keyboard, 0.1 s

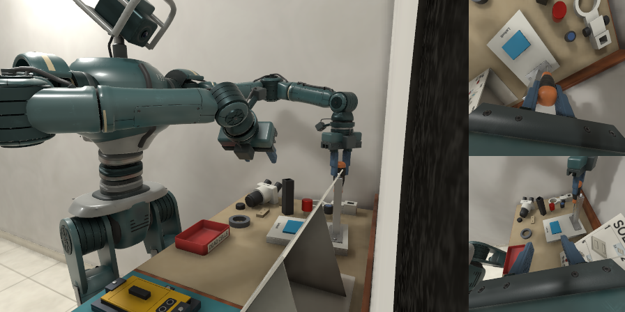R 58 124 650, 33 59 74, 91 -1 -41, 54. L 319 210 839, 0 100 0, 95 1 30, 29. Base. Camera 418, 0 18 98, 100 2 0

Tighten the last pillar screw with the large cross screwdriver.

L> f3 x27
